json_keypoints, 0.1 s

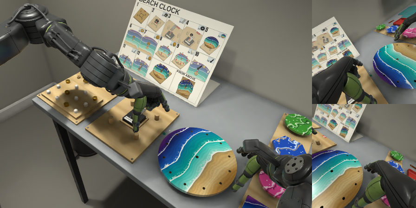R 603 -239 46, -17 30 -94, 87 49 0, 96, tips 15 -12 123, 21 106 124, 4 106 125, -13 107 122, -28 104 102. L 495 2 94, 7 -22 -97, -100 -7 -5, 71, tips 16 12 123, 15 -106 124, 7 -43 74, -10 -40 66, -21 -39 60. Base. Camera 204 -349 571, 48 56 -68, 79 -61 6
{"right": {"points": [623.5, -275.1, 158.8, 552.8, -267.5, 46.1, 653.9, -210.5, 46.2], "thumb": [15.0, -12.1, 123.1], "index": [21.1, 105.7, 124.2], "middle": [4.0, 106.3, 125.3], "ring": [-12.5, 106.7, 121.6], "little": [-28.1, 104.4, 102.2]}, "left": {"points": [487.1, 28.7, 210.2, 449.5, -0.9, 91.1, 540.5, 5.0, 95.9], "thumb": [15.5, 11.9, 122.8], "index": [15.3, -105.6, 123.7], "middle": [6.6, -43.2, 73.9], "ring": [-9.6, -40.1, 65.9], "little": [-21.1, -39.0, 59.6]}, "base": [0.0, 0.0, 0.000]}

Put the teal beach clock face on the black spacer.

{"right": {"points": [623.5, -275.4, 159.4, 552.9, -267.7, 46.6, 653.9, -210.8, 46.8], "thumb": [14.9, -12.0, 123.1], "ring": [-12.6, 106.7, 121.6], "little": [-28.2, 104.3, 102.2]}, "left": {"points": [482.7, 15.8, 209.2, 449.6, -24.5, 91.9, 538.6, -5.1, 95.6], "thumb": [15.6, 12.1, 122.7], "index": [15.2, -105.3, 123.5], "middle": [6.6, -43.2, 74.0], "ring": [-9.7, -40.2, 65.4], "little": [-20.9, -39.0, 59.6]}}
